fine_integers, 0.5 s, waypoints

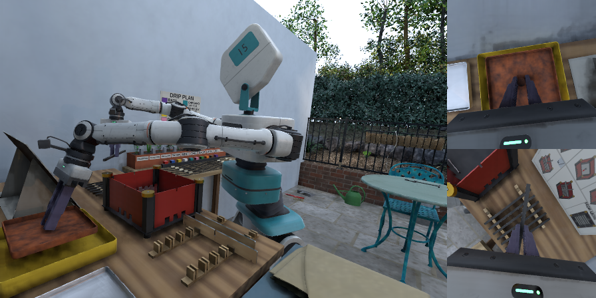R 598 -329 173, 4 13 -99, 96 -27 0, 10. L 714 149 76, 34 18 -92, 47 -88 0, 21. Base. Camera 500 822 387, -37 -92 -14, -93 36 7
59815,-32912,17344,-24307,-18477,-1714,955,71377,14858,7598,-29004,-7285,-5879,2123,0,0,0

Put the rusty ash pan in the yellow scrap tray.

59780,-32936,17410,-24276,-18497,-1717,0,71472,15008,3081,-28989,-7283,-5910,0,4,2,4
